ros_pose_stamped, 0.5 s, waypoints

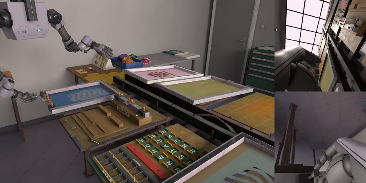R 92 -77 14, 37 93 0, -49 20 -85, 2, tips 11 33 124, 21 57 125, 5 44 67, -11 40 59, -27 38 54. L 427 414 282, 42 53 -74, -90 36 -26, 96, tips 15 12 123, 26 -105 124, 5 -106 125, -16 -106 122, -40 -102 103. Base. Camera 1662 -883 668, -54 76 -36, 81 58 0
right_pose: {position: {x: 0.0922, y: -0.0773, z: 0.0143}, orientation: {x: -0.629, y: 0.321, z: 0.063, w: 0.705}}
right_gripper: {position: 0.0017}
right_thumb: {thumb_x: 0.0107, thumb_y: 0.0334, thumb_z: 0.1239}
right_index: {index_x: 0.0213, index_y: 0.0567, index_z: 0.1249}
right_middle: {middle_x: 0.0050, middle_y: 0.0435, middle_z: 0.0670}
right_ring: {ring_x: -0.0114, ring_y: 0.0400, ring_z: 0.0591}
right_little: {little_x: -0.0272, little_y: 0.0379, little_z: 0.0542}
left_pose: {position: {x: 0.4266, y: 0.4135, z: 0.2820}, orientation: {x: -0.558, y: 0.746, z: 0.091, w: 0.351}}
left_gripper: {position: 0.0960}
left_thumb: {thumb_x: 0.0150, thumb_y: 0.0120, thumb_z: 0.1231}
left_index: {index_x: 0.0259, index_y: -0.1054, index_z: 0.1244}
left_middle: {middle_x: 0.0050, middle_y: -0.1062, middle_z: 0.1253}
left_ring: {ring_x: -0.0161, ring_y: -0.1063, ring_z: 0.1217}
left_little: {little_x: -0.0397, little_y: -0.1020, little_z: 0.1032}
base: {forward: 0.0000, left: 0.0000, turn_left: 0.000}

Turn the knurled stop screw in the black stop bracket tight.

right_pose: {position: {x: 0.0932, y: -0.0773, z: 0.0153}, orientation: {x: -0.596, y: 0.380, z: 0.131, w: 0.695}}
right_gripper: {position: 0.0000}
right_thumb: {thumb_x: 0.0200, thumb_y: 0.0617, thumb_z: 0.1129}
right_index: {index_x: 0.0193, index_y: 0.0313, index_z: 0.1119}
right_middle: {middle_x: 0.0050, middle_y: 0.0446, middle_z: 0.0631}
right_ring: {ring_x: -0.0116, ring_y: 0.0423, ring_z: 0.0560}
right_little: {little_x: -0.0274, little_y: 0.0396, little_z: 0.0512}
left_pose: {position: {x: 0.4269, y: 0.4133, z: 0.2820}, orientation: {x: -0.558, y: 0.746, z: 0.091, w: 0.351}}
